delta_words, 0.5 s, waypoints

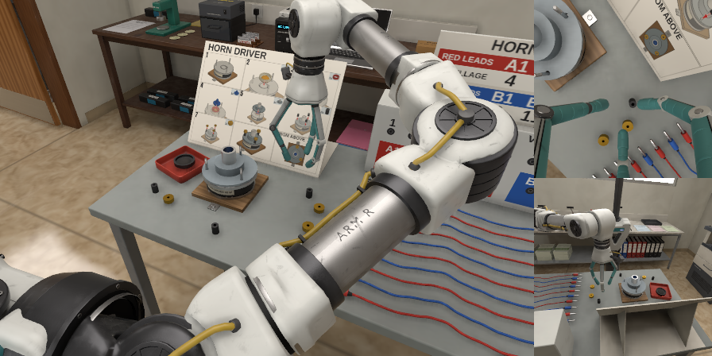R 80 447 659, -1 100 0, 100 1 -2, 46, tips 0 -29 200, 25 15 199, -25 15 199. Base. Camera 1385, 0 61 79, 100 0 0

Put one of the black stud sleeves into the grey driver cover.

R right 26 down 79 near 5 cw 4 open 1t500500500i499500500m500500500 B500500500
